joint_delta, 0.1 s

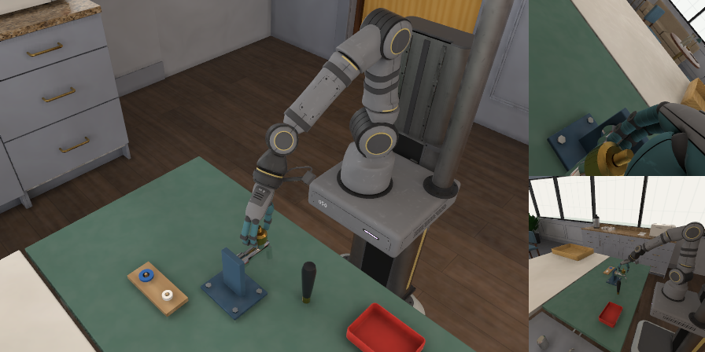R joints 40 -2 30 131 41 21 -56, 442 -11 129, -1 0 -100, 98 21 -1, 44, tips 13 11 104, 20 67 105, 6 67 105. Torso joints 503. Base. Camera 943 516 899, -54 -55 -64, -72 70 0

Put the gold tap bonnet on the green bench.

R641456699522206429998501t500500500i500500500m500500500 B500500500
